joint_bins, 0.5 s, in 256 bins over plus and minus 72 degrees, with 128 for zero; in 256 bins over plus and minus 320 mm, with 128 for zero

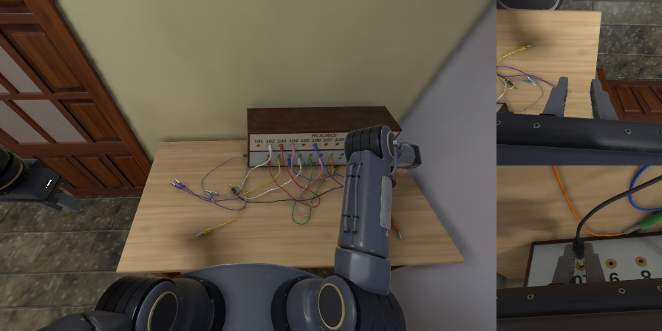R joints 8 67 -66 69 -93 -53 92, 591 -525 71, 50 2 -87, -3 100 0, 12. L joints -6 -26 -19 109 -26 86 -16, 241 389 384, 10 -1 -99, 4 100 -1, 29. Torso joints 586. Base. Head 0 52. Camera 47 0 773, 61 0 -79, 0 -100 0

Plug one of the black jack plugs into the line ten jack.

128 130 128 124 127 128 132 1 128 128 128 128 128 128 128 67 128 128 128 128 128 128
